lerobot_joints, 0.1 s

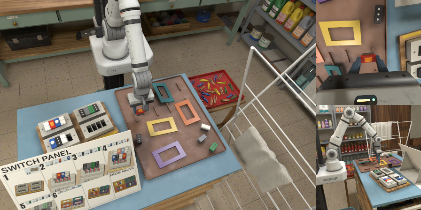R joints -1 24 117 0 39 1, 521 7 937, -1 1 -100, -1 -100 -1, 44. Torso joints 505. Base. Camera 1052 -190 1779, -51 28 -81, 35 93 10
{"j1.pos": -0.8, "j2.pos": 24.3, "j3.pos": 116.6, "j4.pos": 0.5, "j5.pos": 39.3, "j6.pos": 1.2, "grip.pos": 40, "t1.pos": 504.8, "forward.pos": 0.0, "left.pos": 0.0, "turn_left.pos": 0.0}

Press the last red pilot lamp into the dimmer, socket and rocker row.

{"j1.pos": 3.2, "j2.pos": 21.1, "j3.pos": 114.4, "j4.pos": 0.5, "j5.pos": 44.8, "j6.pos": 4.8, "grip.pos": 32, "t1.pos": 504.7, "forward.pos": -0.2, "left.pos": 0.0, "turn_left.pos": 0.0}
